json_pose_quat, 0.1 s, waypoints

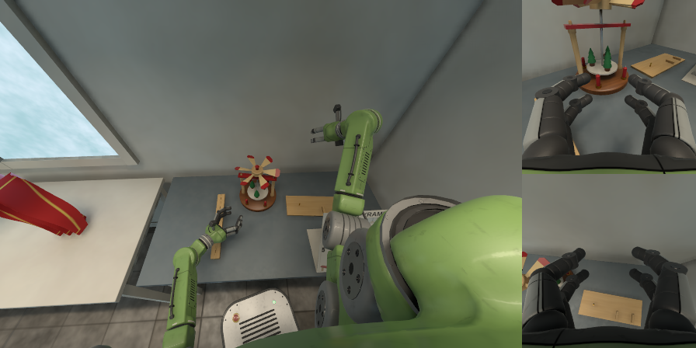R 592 -462 387, 70 -12 -71, -15 -99 3, 66, tips 19 -41 146, 18 41 146, -18 40 146, -18 -41 146. L 485 -19 113, 56 -80 -20, -82 -57 0, 53, tips 18 35 146, 18 -34 147, -18 -34 147, -18 34 147. Base. Camera 105 -25 859, 60 -19 -78, -31 -95 0
{"right": {"position": [0.592, -0.462, 0.387], "rotation": [0.041, 0.922, -0.062, 0.381], "gripper": 0.066, "thumb": [0.019, -0.041, 0.146], "index": [0.018, 0.041, 0.146], "middle": [-0.018, 0.040, 0.146], "ring": [-0.018, -0.041, 0.146]}, "left": {"position": [0.485, -0.019, 0.113], "rotation": [0.292, 0.687, -0.360, 0.560], "gripper": 0.053, "thumb": [0.018, 0.035, 0.146], "index": [0.018, -0.034, 0.147], "middle": [-0.018, -0.034, 0.147], "ring": [-0.018, 0.034, 0.147]}, "base": [0.000, 0.000, 0.000]}

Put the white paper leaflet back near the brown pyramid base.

{"right": {"position": [0.592, -0.465, 0.386], "rotation": [0.035, 0.921, -0.078, 0.381], "middle": [-0.018, 0.041, 0.146]}, "left": {"position": [0.485, -0.018, 0.114], "rotation": [0.293, 0.689, -0.359, 0.557], "gripper": 0.054, "thumb": [0.018, 0.034, 0.146], "index": [0.018, -0.034, 0.146]}}
